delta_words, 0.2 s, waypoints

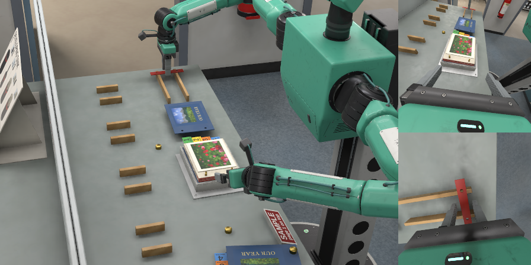R -94 1132 2076, 0 100 -2, -27 2 96, 38. L 139 1046 1330, -23 54 81, 96 0 27, 110. Base. Camera 1170, 2 57 82, 100 -3 0

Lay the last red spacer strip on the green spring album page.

R right 0 cw 1 close 38 L right 0 B500500500
